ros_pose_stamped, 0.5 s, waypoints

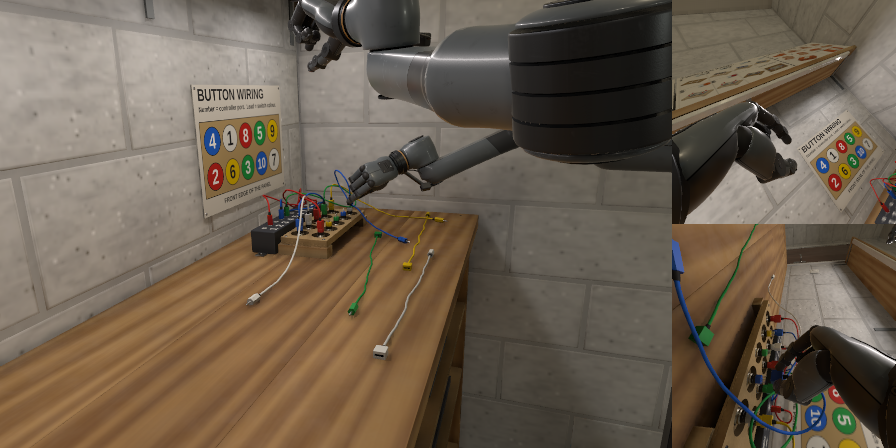R 650 -283 959, 78 6 -63, 9 97 20, 3, tips 16 32 123, 25 59 125, 6 45 63, -14 43 56. L 543 120 1289, 70 -42 -58, -49 30 -82, 12, tips 16 -27 124, 25 -66 125, 6 -44 75, -13 -40 67. Base. Camera 153 840 1226, 42 -87 -27, -90 -43 -2
right_pose: {position: {x: 0.6501, y: -0.2827, z: 0.9593}, orientation: {x: 0.085, y: 0.898, z: 0.074, w: 0.426}}
right_gripper: {position: 0.0033}
right_thumb: {thumb_x: 0.0158, thumb_y: 0.0325, thumb_z: 0.1229}
right_index: {index_x: 0.0246, index_y: 0.0593, index_z: 0.1248}
right_middle: {middle_x: 0.0056, middle_y: 0.0452, middle_z: 0.0634}
right_ring: {ring_x: -0.0135, ring_y: 0.0426, ring_z: 0.0563}
left_pose: {position: {x: 0.5430, y: 0.1204, z: 1.2892}, orientation: {x: -0.438, y: 0.772, z: -0.399, w: 0.230}}
left_gripper: {position: 0.0120}
left_thumb: {thumb_x: 0.0164, thumb_y: -0.0266, thumb_z: 0.1238}
left_index: {index_x: 0.0253, index_y: -0.0663, index_z: 0.1247}
left_middle: {middle_x: 0.0056, middle_y: -0.0438, middle_z: 0.0749}
left_ring: {ring_x: -0.0131, ring_y: -0.0404, ring_z: 0.0668}
base: {forward: 0.0000, left: 0.0000, turn_left: 0.000}

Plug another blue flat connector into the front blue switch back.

right_pose: {position: {x: 0.6696, y: -0.2810, z: 0.9565}, orientation: {x: 0.085, y: 0.896, z: 0.073, w: 0.429}}
right_gripper: {position: 0.0000}
right_thumb: {thumb_x: 0.0208, thumb_y: 0.0414, thumb_z: 0.1209}
right_index: {index_x: 0.0236, index_y: 0.0493, index_z: 0.1218}
right_ring: {ring_x: -0.0134, ring_y: 0.0426, ring_z: 0.0562}
left_pose: {position: {x: 0.5426, y: 0.1206, z: 1.2893}, orientation: {x: -0.438, y: 0.772, z: -0.400, w: 0.229}}
left_gripper: {position: 0.0121}
left_index: {index_x: 0.0255, index_y: -0.0663, index_z: 0.1247}
left_middle: {middle_x: 0.0056, middle_y: -0.0437, middle_z: 0.0755}
left_ring: {ring_x: -0.0132, ring_y: -0.0406, ring_z: 0.0669}
